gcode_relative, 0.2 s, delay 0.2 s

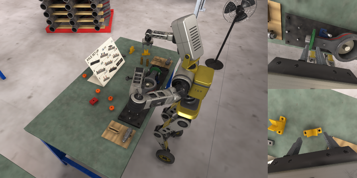R 549 -528 923, 14 -24 -96, -85 -53 1, 74. L 324 186 1010, 0 0 -100, 0 -100 0, 24. Base. Camera 12 930 1933, 29 -61 -74, -90 -43 1

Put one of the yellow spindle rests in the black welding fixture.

G4 P0
